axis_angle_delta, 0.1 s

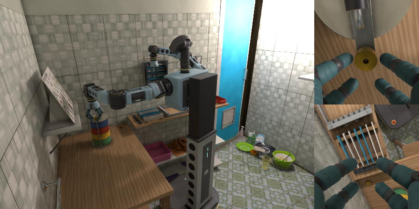R 404 -20 450, 0 0 -100, -80 60 1, 22, tips 19 -19 131, 19 19 131, -19 19 131, -19 -19 131. L 403 542 255, 0 0 -100, -61 -79 0, 32, tips 19 24 131, 19 -25 131, -19 -19 130, -19 19 130. Base. Camera -806 987 817, 71 -60 -37, -66 -75 -5

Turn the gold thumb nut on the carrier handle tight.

right position: 0.0 0.0 0.0; gripper: 2.2; thumb: 0.0 -0.1 0.0; index: 0.0 0.0 0.0; middle: 0.0 -0.1 0.0; ring: 0.0 0.0 0.0
left position: -0.3 -1.2 0.0; rotation: 0.00 0.00 1.00 40.5; gripper: 3.1; thumb: 0.0 -0.1 0.0; index: 0.0 0.1 0.0; middle: 0.0 -0.4 0.1; ring: 0.0 0.4 0.1
base: 0.0 0.0 0.0
